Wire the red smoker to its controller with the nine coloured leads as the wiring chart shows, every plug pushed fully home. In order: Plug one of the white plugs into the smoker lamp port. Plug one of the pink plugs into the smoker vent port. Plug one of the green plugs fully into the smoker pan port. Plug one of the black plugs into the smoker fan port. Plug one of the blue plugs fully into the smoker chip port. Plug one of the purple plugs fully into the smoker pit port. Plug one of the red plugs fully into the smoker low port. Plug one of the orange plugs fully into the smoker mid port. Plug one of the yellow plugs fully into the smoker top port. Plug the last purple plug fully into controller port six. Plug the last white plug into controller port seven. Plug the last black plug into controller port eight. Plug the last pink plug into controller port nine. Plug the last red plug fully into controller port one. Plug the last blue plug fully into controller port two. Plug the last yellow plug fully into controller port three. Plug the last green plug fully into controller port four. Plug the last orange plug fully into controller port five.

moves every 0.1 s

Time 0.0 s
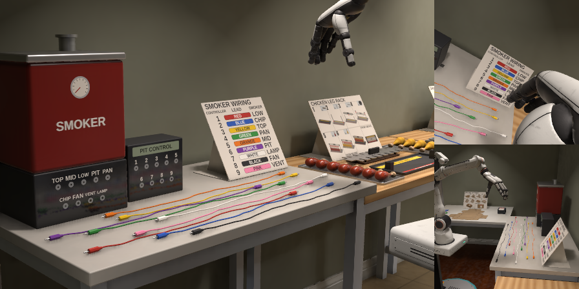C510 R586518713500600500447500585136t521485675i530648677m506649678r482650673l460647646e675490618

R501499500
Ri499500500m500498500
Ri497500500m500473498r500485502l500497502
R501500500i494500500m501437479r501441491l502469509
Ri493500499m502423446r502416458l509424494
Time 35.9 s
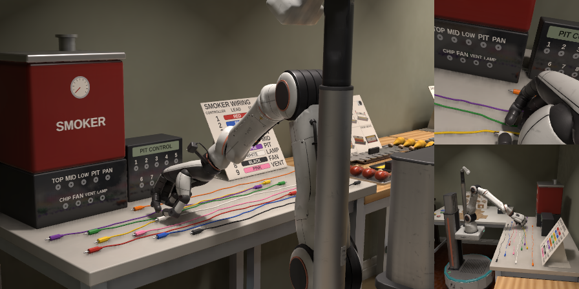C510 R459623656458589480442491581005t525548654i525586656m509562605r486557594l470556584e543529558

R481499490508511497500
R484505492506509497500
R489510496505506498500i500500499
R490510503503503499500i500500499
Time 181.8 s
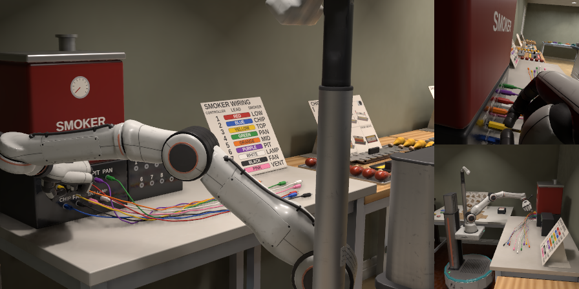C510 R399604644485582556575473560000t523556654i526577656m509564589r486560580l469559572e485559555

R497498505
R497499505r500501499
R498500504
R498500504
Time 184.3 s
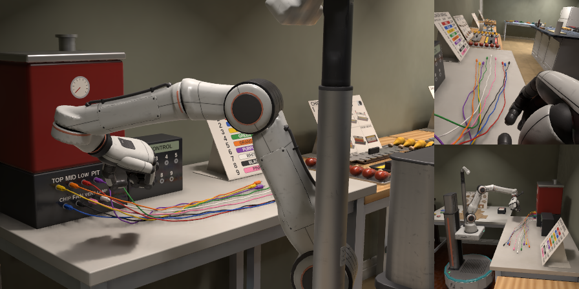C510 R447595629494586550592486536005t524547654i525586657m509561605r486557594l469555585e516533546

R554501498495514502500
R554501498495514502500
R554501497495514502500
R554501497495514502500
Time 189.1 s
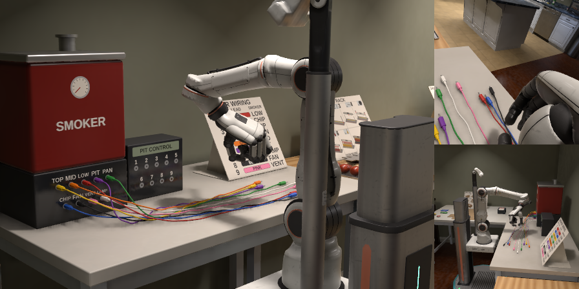C510 R524598709506595530598500480005t524547654i525586657m509561605r486557594l469555585e559525621

hold
R503501504500502500500
R505504509500504500500
R508508519501508499500
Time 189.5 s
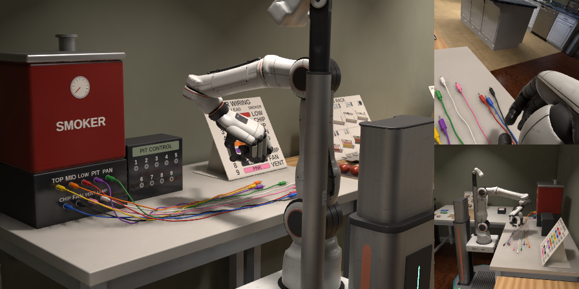C510 R525599711507595530597500477005t524547654i525586657m509561605r486557594l469555585e558525622

R511511528502512498500
R509514538502517497500
R506515546502521496500
R499514548503522496500
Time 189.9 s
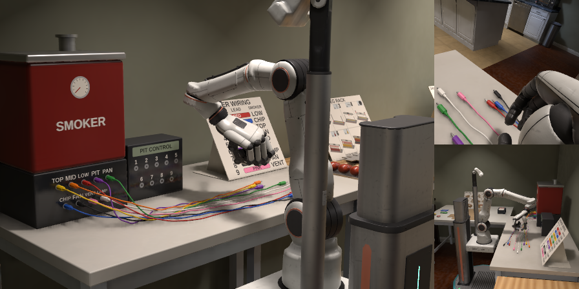C510 R529604727519594529588496453005t524547654i525586657m509561605r486557594l469555585e546528639

R494511544503520496500
R492510539503518497500
R492511535503516497500
R493511532502516497500
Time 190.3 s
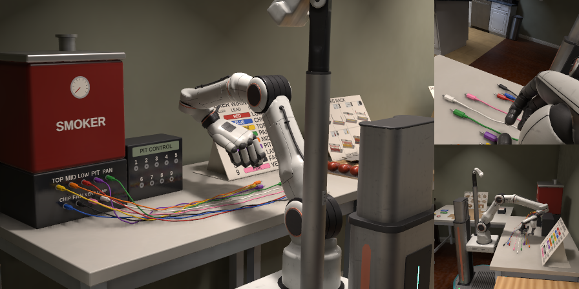C510 R527609745532592523570493429005t524547654i525586657m509561605r486557594l469555585e533541663

R496515524502513498500
R502523510502508499500
R505523498502504499500
R505517494
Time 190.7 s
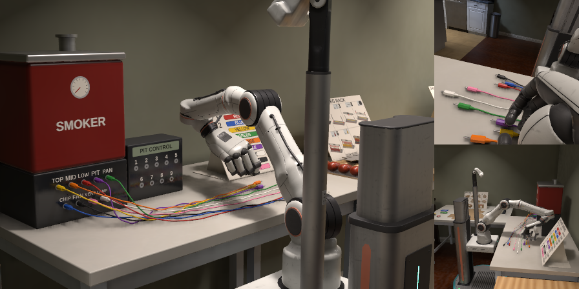C510 R528619750539590519558492419005t524547654i525586657m509561605r486557594l469555585e530550674

R503507495
hold
hold
hold
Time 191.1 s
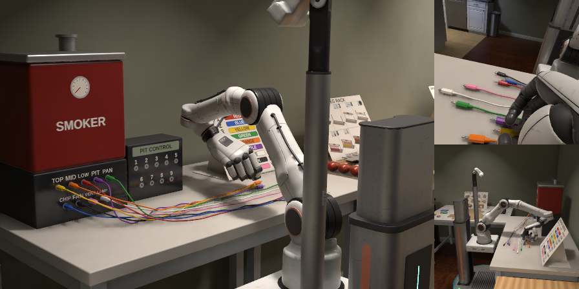C510 R528621749538590520558493419005t524547654i525586657m509561605r486557594l469555585e530549673

hold
R501500499
hold
R502500499
R504500498500501500500
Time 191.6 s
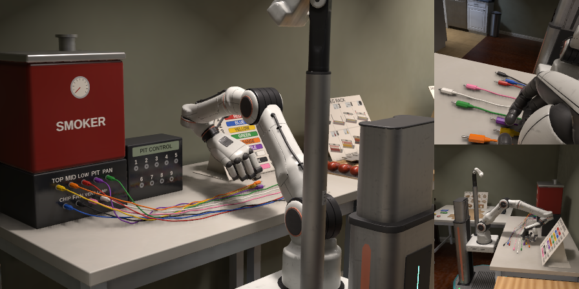C510 R528621749538590520558493419005t524547654i525586657m509561605r486557594l469555585e530549673

R507500498
R510501498500502500500
R512501497
R514502496500502500500
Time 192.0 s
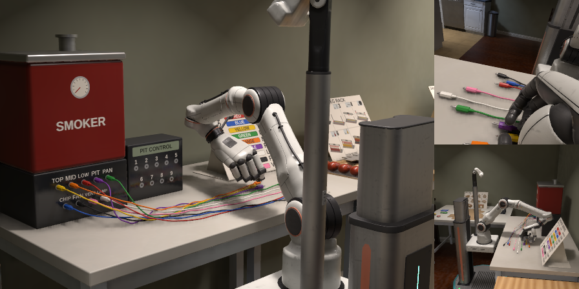C510 R532622749539590519557493418005t524547654i525586657m509561605r486557594l469555585e532548672

R516502495500503501500
R516504496
R512506496500502500500
R504507494
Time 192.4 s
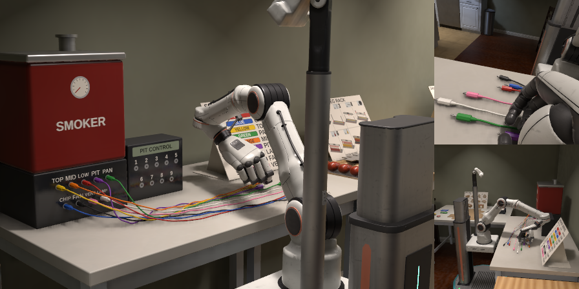C510 R538624747539591518554493416005t524547654i525586657m509561605r486557594l469555585e535546671

R495504491
R488500488
R486499488
R488499489
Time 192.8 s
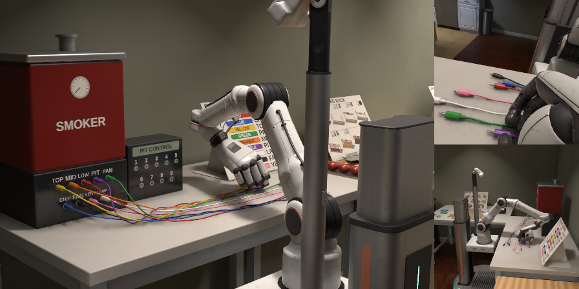C510 R534625743539590517553493416005t524547654i525586657m509561605r486557594l469555585e534545669

R490498490
R493496493
R498493497
R502492500
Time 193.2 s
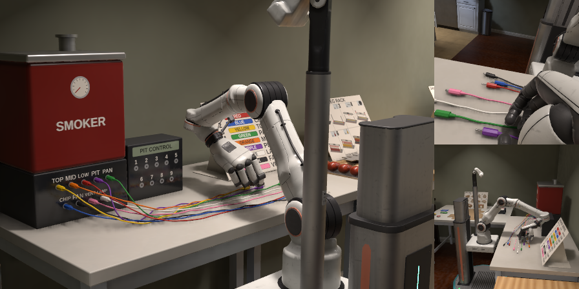C510 R531624740539590517553493416005t525547654i525586657m509561605r486557594l469555585e533544668

R502494501
hold
R501499500
hold
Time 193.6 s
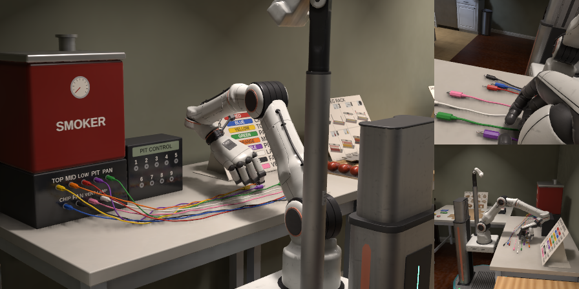C510 R531622740539590517553493416005t525547654i525586657m509561605r486557594l469555585e533544668

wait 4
R501499498
hold
hold
hold
R501500500500499500500
